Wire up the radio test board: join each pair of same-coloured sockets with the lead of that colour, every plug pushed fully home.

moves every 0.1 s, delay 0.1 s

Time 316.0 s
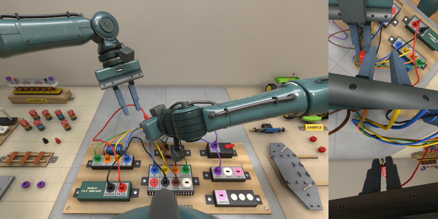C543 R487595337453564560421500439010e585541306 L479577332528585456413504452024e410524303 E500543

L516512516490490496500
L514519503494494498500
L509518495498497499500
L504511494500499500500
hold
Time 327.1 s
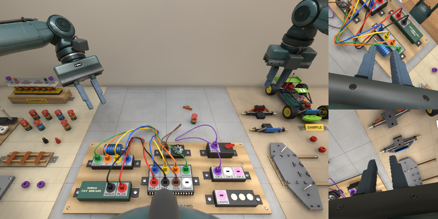C543 R591578361500600500598500482023e610529289 L453576335540577450421500439026e397526296 E500543

B500498500
B500496500
L500500500 B499493500
B499490500
B499487500
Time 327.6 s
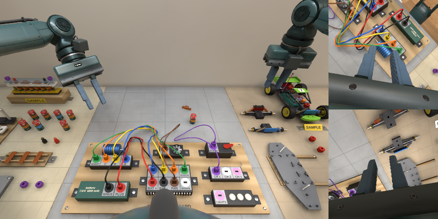C543 R591578361500600500598500481023e610529289 L453577335540577449421500439026e397526296 E500543

B499485500
B498482500
B498480500
B498478500
B498475501
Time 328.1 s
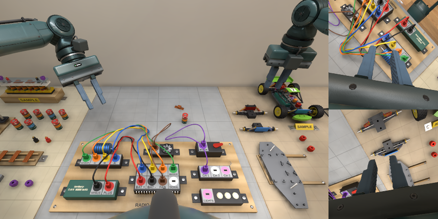C543 R591578361500600500598500481023e610529289 L453576335540577450421500439026e397526296 E500543

B498473501
B498471500
B498469500
B497467500
B497466500
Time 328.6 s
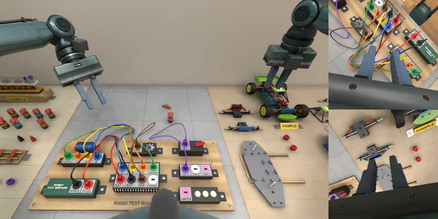C543 R591578361500600500598500481023e610529289 L453577335540577450421501439026e397526296 E500543

B497465500
B497464501
B497463501
B497462500
B497461500
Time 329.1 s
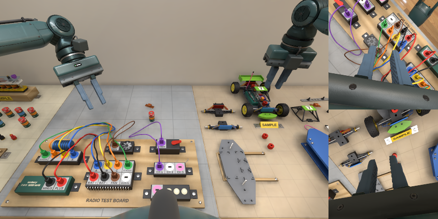C543 R591578361500600500598500481023e610529289 L453576335540577450421500439026e397526296 E500543

B497461500
B497461501
B497462501
B497462500
B497461500
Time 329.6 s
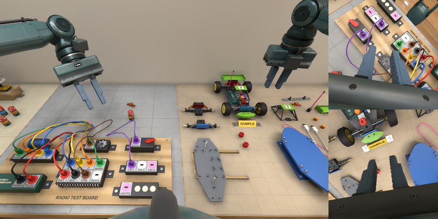C543 R591578361500600500598500481023e610529289 L453576335540577450421500439026e397526296 E500543

B497462500
B497463500
B497465500
B497466501
B497467501
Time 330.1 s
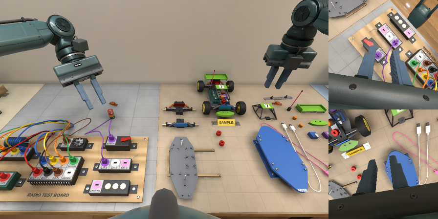C543 R591578361500600500598500481023e610529289 L453576335540577450421500439026e397526296 E500543

B497469500
B498471500
B498473500
B498475500
B498477500
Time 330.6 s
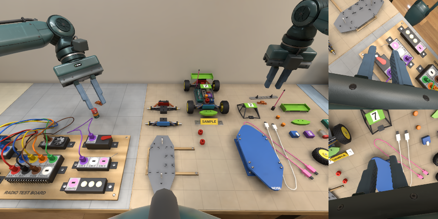C543 R591578361500600500598500481023e610529289 L453576335540577450421500439026e397526296 E500543

B498479501
B498482501
B499484500
B499487500
B499490500
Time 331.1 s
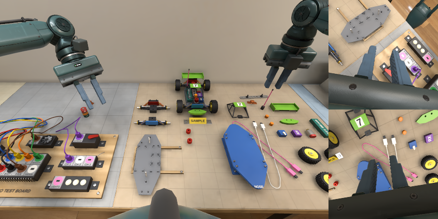C543 R591578361500600500598500481023e610529289 L453576335540577450421500439026e398526296 E500543

B500493500
B500495500
hold
hold
hold
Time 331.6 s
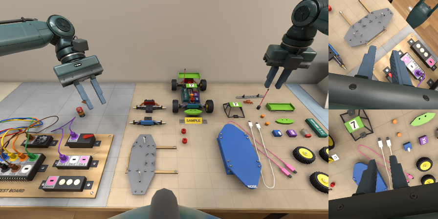C543 R591578361500600500598500481023e610529289 L453577335540577449421500439026e397526296 E500543

hold
hold
R499515499 L502500501500501500500
R497532498500499500500 L504500502
R496545497
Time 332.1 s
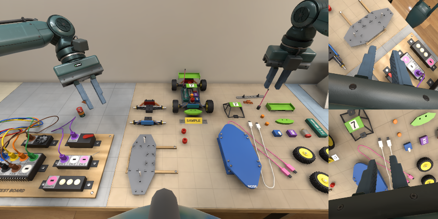C543 R590581361500600500598500481023e610530289 L453576336539577449421501439026e397526296 E500543

R495550496500499500500 L502500500500501500500
R495550496e502518499
R496547496501499501500e501515499
R496539497
R497527498500499500500
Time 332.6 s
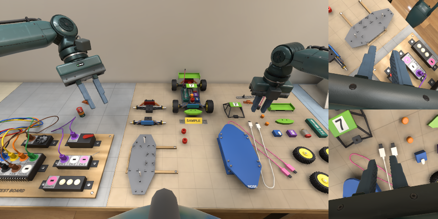C543 R588607359500600500599500483023e611540289 L454577336539577449420500440026e398526297 E500543

R498514499
hold
hold
hold
R500509504500502500500
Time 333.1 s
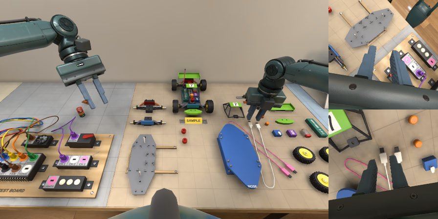C543 R587614358500600500599500484023e610543289 L454577336539577449420500440026e398526297 E500543

R500517507500503500500
R499519506500502500500
R500514503
R500508501
R500504500
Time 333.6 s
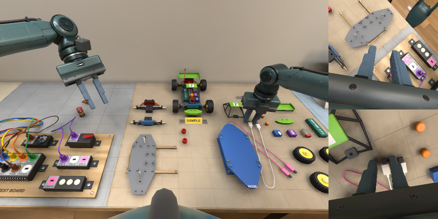C543 R587622361500600500598500481023e608547292 L454577336539577449420500440026e398526297 E500543

hold
hold
R500500500500500500477
hold
hold
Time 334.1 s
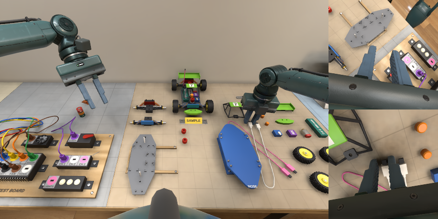C543 R587622361500600500598500481013e607547292 L454577336539577449420500440026e398526297 E500543

hold
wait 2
R500486499
R500470498
R500456493e511478492
R500447487e514474487
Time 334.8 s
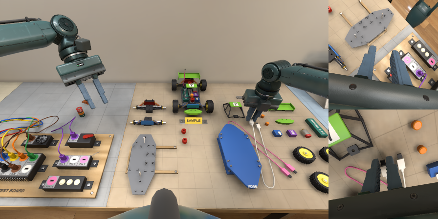C543 R587616360500600500598500481012e609545291 L454577336539577449420500440026e398526297 E500543

R500444477
R500446470500500502500 L500500500
R500448465500500505500
R499450464500500508500
R500452462501501512500
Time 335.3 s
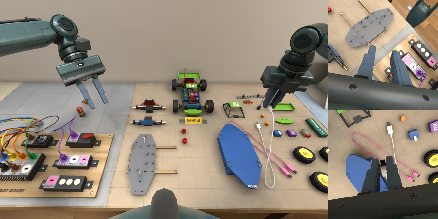C543 R587587347497600502598504481012e620533279 L454576336539577449420500440026e398526297 E500543

R502453459502501515500e522496458
R504453458502502518500e520498455
R504453459502503520500e517503454
R506451462501505523500e513506457
R507447466500507526500
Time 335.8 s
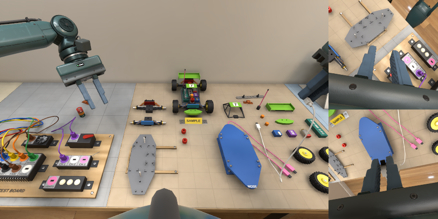C543 R588561325469595507592532479012e631532256 L454577336539577449420501440026e398526297 E500543

R507442474500508528500
R507438484499509529500
R506435497497509530500
R505434506495508528500
R503433511494507525500
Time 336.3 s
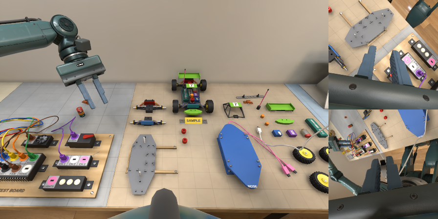C543 R591528313427567515560572466012e633534244 L454577336539577449420501440026e398526297 E500543

R500435510494506520500e493482522
R499436506494505513500e491475524
R500437502495504507500e488471525
R500450501496502504500
R499464501498501502500
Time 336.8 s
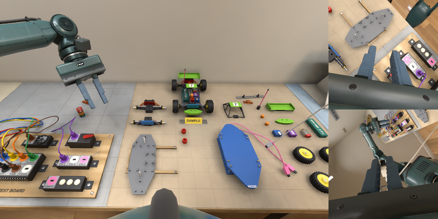C543 R593493317411543517531583453012e629522257 L454577336539577449420501440026e398526297 E500543

R499481501
R500494500
hold
hold
hold
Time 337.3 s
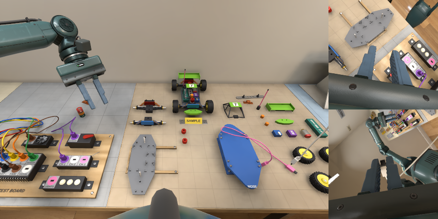C543 R593483317411542517529582451012e626516261 L454577336539577449420500440026e398526297 E500543

hold
hold
hold
hold
hold
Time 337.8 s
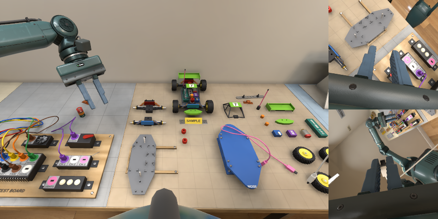C543 R593483317411542517529582452012e626517261 L454577336539577449420500440026e398526297 E500543

hold
hold
hold
hold
hold
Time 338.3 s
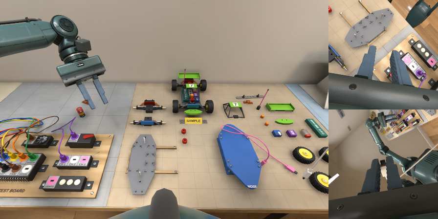C543 R593483317411542517529582452012e626517261 L454577336539577449420500440026e398526297 E500543

hold
hold
hold
hold
hold
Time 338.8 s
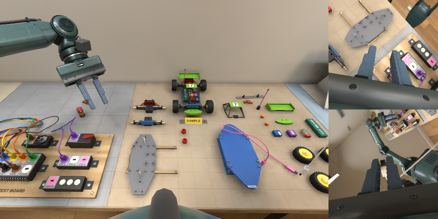C543 R593483317411542517529582452012e626517261 L454577336539577449420500440026e398526297 E500543

hold
hold
hold
hold
hold
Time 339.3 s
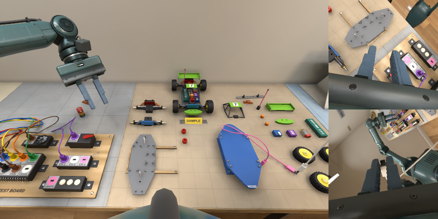C543 R593483317411542517529582452012e626517261 L454577336539577449420500440026e398526297 E500543

hold
hold
hold
hold
hold
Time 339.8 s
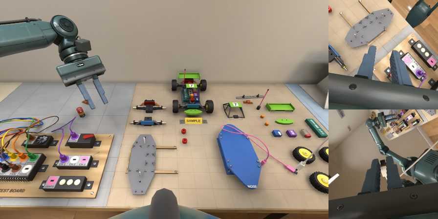C543 R593483317411542517529582452012e626517261 L454577336539577449420500440026e398526297 E500543

hold
hold
hold
hold
hold
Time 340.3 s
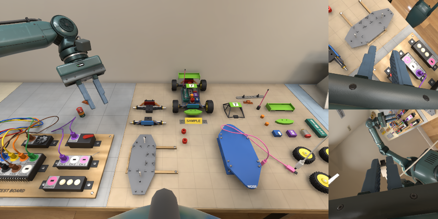C543 R593483317411542517529582452012e626517261 L454577336539577449420500440026e398526297 E500543

hold
hold
hold
hold
hold
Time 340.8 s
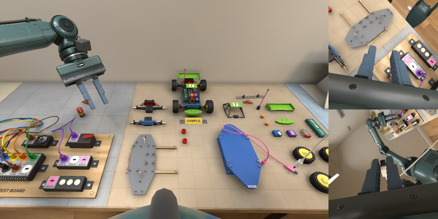C543 R593483317411542517529582452012e626517261 L454577336539577449420500440026e398526297 E500543

hold
hold
hold
hold
hold
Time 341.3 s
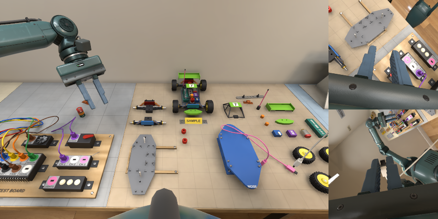C543 R593483317411542517529582452012e626517261 L454577336539577449420500440026e398526297 E500543

hold
R496500502499502500500
R493498505497503501500
R489497507496505501500
R486496509495507502500
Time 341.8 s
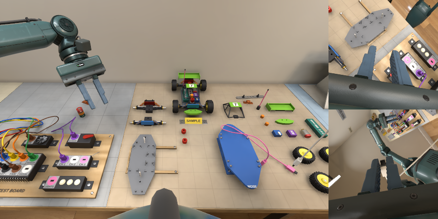C543 R591483318411542519528582450012e626517261 L454577336539577449420500440026e398526297 E500543

R482495511494509502500
R479494514492510503500
R475493516491512503500
R472492517490513503500e496492501
R468491519488515504500e494489502
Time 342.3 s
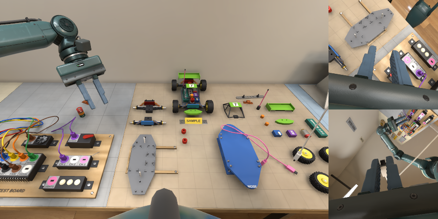C543 R580480325413541528514575435012e625515263 L454577336539577449420500440026e398526297 E500543

R464490520487517505500
R459490522486519505500
R456490522485521505500
R454493521484521505500e484477508
R453497520484521506500
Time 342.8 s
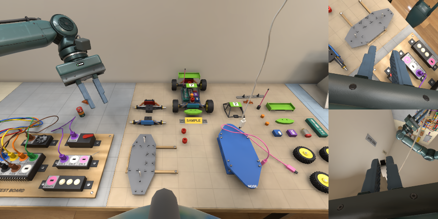C543 R560474336422544545484555418012e619507266 L454576336539577449420500440026e398526297 E500543

R452500518484522506500
R452501516484521505500
R452501514485519505500e469470509
R453501513486518505500
R457500512488517505500
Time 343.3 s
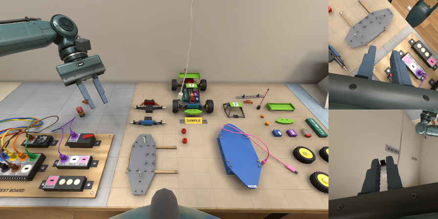C543 R533474346438553558447526419012e606492272 L454576336539577449420500440026e398526297 E500543

R460501512489515504500
R464501511491513503500
R468501510492511503500e466484506
R474501508493509503500e470487504
R479500507495507502500
